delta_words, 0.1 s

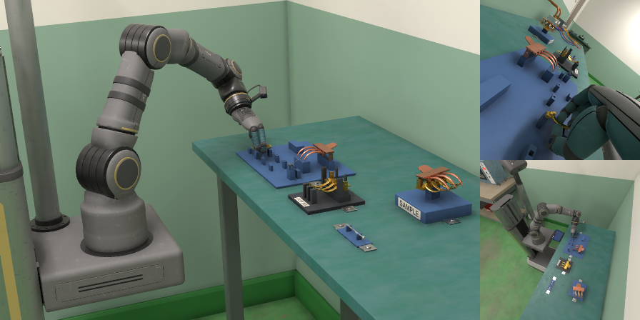R 19 584 1747, 21 97 -12, 23 -17 -96, 0, tips 14 31 90, 16 46 91, 5 37 60. Base. Camera 1399, -2 32 95, 100 5 0

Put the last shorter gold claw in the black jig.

R right 1 up 21 near 3 tipnear 1 cw 1 tipleft 1t500502500i500499499m500500499 B500500500
